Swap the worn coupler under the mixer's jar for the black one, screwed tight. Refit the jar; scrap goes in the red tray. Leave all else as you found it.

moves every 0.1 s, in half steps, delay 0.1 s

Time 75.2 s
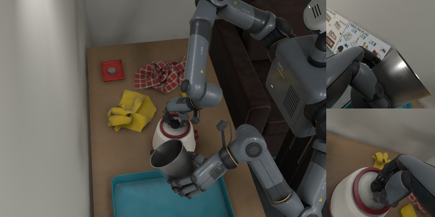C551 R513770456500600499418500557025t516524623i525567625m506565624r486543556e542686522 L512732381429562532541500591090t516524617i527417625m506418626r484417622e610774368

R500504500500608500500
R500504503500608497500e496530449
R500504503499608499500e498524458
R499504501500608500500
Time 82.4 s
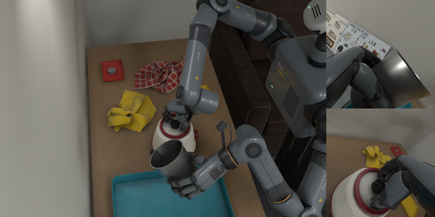C551 R513770455500600500421500562048t516514624i526579625m506579625r487540566e543684517 L512733381429562533541500591090t516524617i527417625m506418626r484417622e610774368

R500500503501394501500
R501500501500394500500
R501500501500394500500
R500500503500402500500
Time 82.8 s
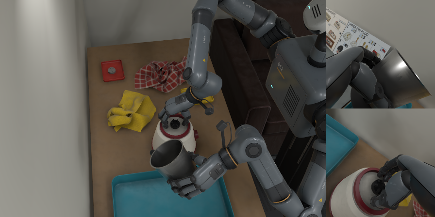C551 R513770455500600501401500486048t516514624i526579625m506579625r487540566e545683536 L512732381429562533541500591090t516524617i527417625m506418626r484417622e610774368

R498500504499440501500
R497500503497480500500
R500500500
hold
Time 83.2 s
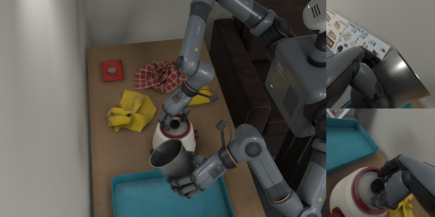C551 R513770456499600500413499451048t516514624i526579625m506579625r487540566e547687549 L512732381429562532541500591090t516524617i527417625m506418626r484417622e610774368

Rt500503500i500497500m500497500
R500500500t500508500i499491500m500491500
R501500499t500512500i499488500m500487500
Rt500511500i499492500m500492500
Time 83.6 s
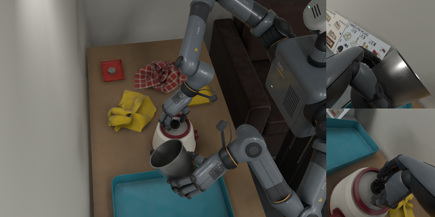C551 R513771455500600500413500451038t516518624i526574625m506573625r487540566e547687549 L512732381429562532541500591090t516524617i527417625m506418626r484417622e610774368

Rt500504500i499494500m500494500
Rt502509498i500495499m500496498r500500499
R500500500500506500500t503524493i499487496m500489495r500500497
R501500499501544499500t505536486i499482493m500483492e495480457
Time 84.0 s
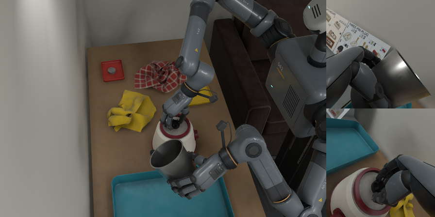C551 R513771455500600500412500452028t516523624i525568625m506568625r487540566e547687548 L512732381429562532541500591090t516524617i527417625m506418626r484417622e610774368

R501498499499584499500t504533487i499484494m500485493r500500497
R501498499500604500500t504534487i498481494m500483493r500500497
R501498499500608500500e486490398
R501498499500608500500t504532489i499482495m500483494r500500497
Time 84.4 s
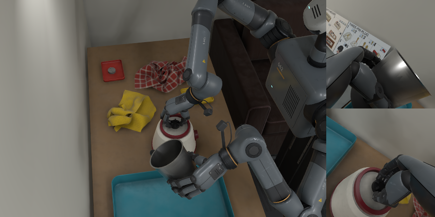C551 R513771455501600500401501511026t516525623i525567624m506567624r487540562e545683535 L512732381429562532541500591090t516524617i527417625m506418626r484417622e610774368

R501498499500608500500t504530489i499484495m500485494r500500497
R501500499500608500500t504527491i499486496m500486495
R501500499500608500500t504524493i499487497m500488496r500501498
R503500500499608499500t504522494i499488497m500489496r500501498e492536442
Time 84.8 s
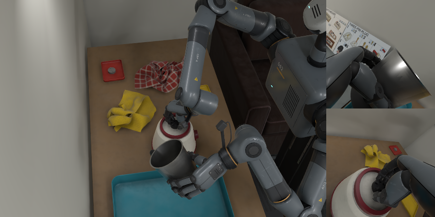C551 R513771455500600500439500579026t515524623i525567625m506567624r487540559e542686516 L512732381429562532541500591090t516524617i527417625m506418626r484417622e610774368

R503500500499608499500t504520495i499489497
R503502500499606499500t503518495m500490497r500501499e493536463
R501502499497606500500i499490497e492532474
R501500499497608500500m500491497r500501499
